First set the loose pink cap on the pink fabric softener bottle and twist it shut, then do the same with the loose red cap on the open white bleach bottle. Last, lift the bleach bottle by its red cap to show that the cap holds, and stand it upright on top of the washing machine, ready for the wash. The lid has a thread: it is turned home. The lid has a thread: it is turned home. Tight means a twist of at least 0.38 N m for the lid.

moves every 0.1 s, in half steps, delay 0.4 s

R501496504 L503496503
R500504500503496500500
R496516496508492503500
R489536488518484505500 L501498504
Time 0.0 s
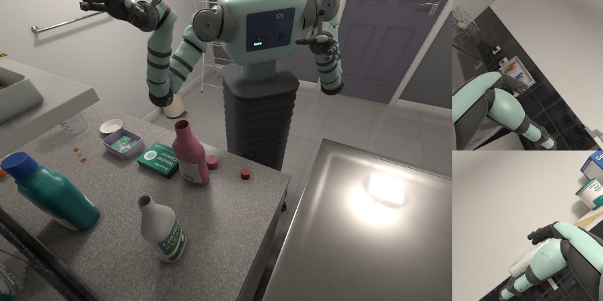C546 R445523370530487406409468475081t513490603i518589604m503590605e431606430 L554556393420483442442496581081t513510603i518411604m503411605e609623464

R482556481528474507500
R478570474534468507500
R476578471535466508500
R477580475535466508500
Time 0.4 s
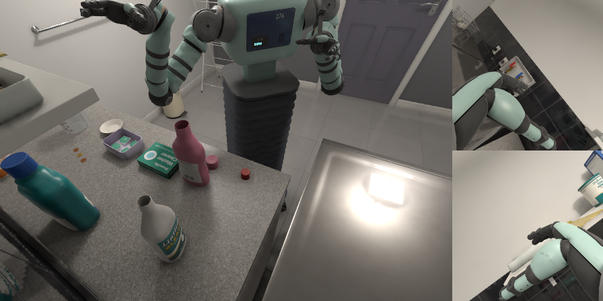C546 R444527368535492407411468469081t513490603i518589604m503590605e430607432 L554556393420483442442495581081t513510603i518411604m503411605e609623463

R479582481534468507500
R486584497530472505500
R491586517524478505500
R495586532518484505500
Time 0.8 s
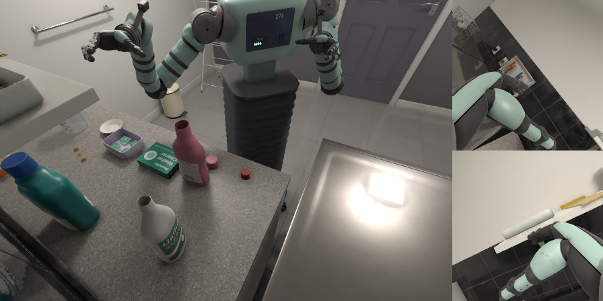C546 R440544362556517419423474441081t513490603i518589604m503590605e421607446 L554556394420483442442496581081t513510603i518411604m503411605e609623464

R497588544514488503500
R500588550511488503500e527536567
R500590550511488503500e532534566
R500590547513488505500e529526563
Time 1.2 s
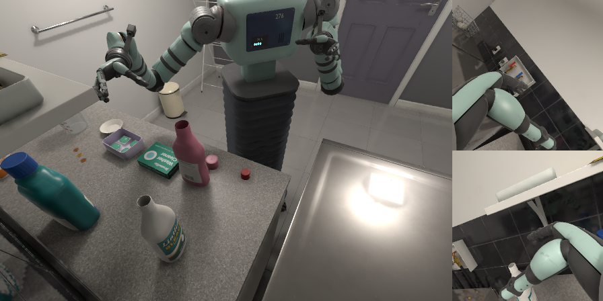C546 R437564363569535437437485424081t513490603i518589604m503590605e417605459 L554556393420483442442495581081t513510603i518411604m503411605e609623464

R500588547514488503500e529518560
R506582538514488503500e527514549
R516574526514488503500
R521556513511488503500
